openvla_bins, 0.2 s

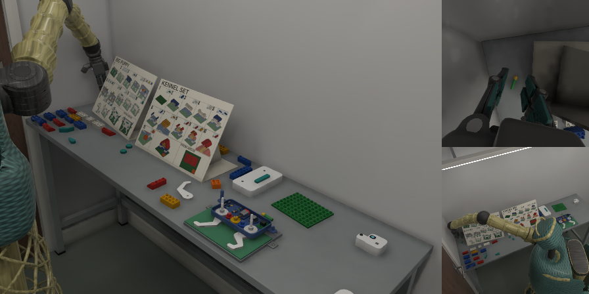R -597 -299 2197, 15 87 48, 34 41 -85, 37. Base. Camera 781, 3 -90 -43

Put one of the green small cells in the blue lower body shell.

130 138 135 128 133 128 85 128 128 128
